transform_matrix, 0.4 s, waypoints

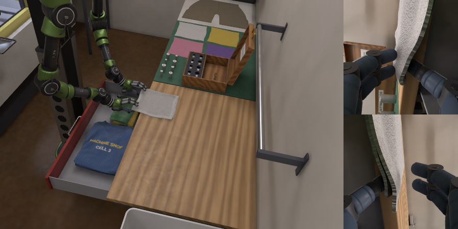R 381 -66 834, 98 21 -3, 3 1 100, 25, tips 0 -20 146, 12 21 147, -12 21 147. L 385 104 828, 100 -6 -4, -3 0 -100, 10, tips 0 14 146, 12 -13 147, -12 -14 147. Base. Camera 780 -1331 2128, -9 70 -71, 97 22 9
right matrix: -0.212 0.033 0.977 0.381 0.977 0.008 0.212 -0.066 -0.001 0.999 -0.034 0.834; gripper: 0.025; thumb: 0.000 -0.020 0.146; index: 0.012 0.021 0.147; middle: -0.012 0.021 0.147
left matrix: -0.061 -0.035 0.998 0.385 -0.998 0.004 -0.061 0.104 -0.002 -0.999 -0.035 0.828; gripper: 0.010; thumb: 0.000 0.014 0.146; index: 0.012 -0.013 0.147; middle: -0.012 -0.014 0.147
base: 0.000 0.000 0.000

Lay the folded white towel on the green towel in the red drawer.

right matrix: -0.212 0.041 0.976 0.386 0.977 0.008 0.212 -0.066 0.001 0.999 -0.041 0.832; gripper: 0.009; thumb: 0.000 -0.011 0.146; index: 0.012 0.013 0.147; middle: -0.012 0.014 0.147
left matrix: -0.070 -0.035 0.997 0.387 -0.998 -0.004 -0.070 0.104 0.007 -0.999 -0.035 0.825; gripper: 0.000; thumb: 0.000 0.010 0.146; index: 0.012 -0.004 0.147; middle: -0.012 -0.004 0.147
